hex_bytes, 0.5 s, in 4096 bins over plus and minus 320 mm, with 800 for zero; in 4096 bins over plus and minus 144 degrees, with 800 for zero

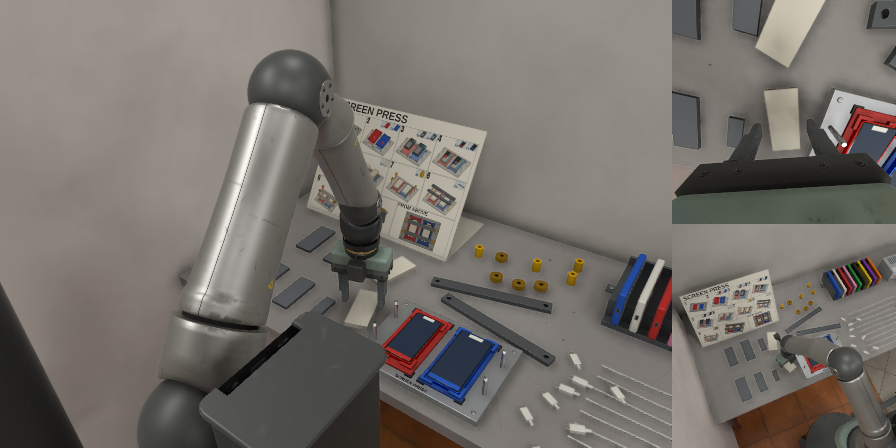R 16 721 828, 0 100 0, 94 0 -34, 64. Camera 757, -3 55 84, 100 5 0

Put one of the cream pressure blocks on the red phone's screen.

8087FB8688008008006BA
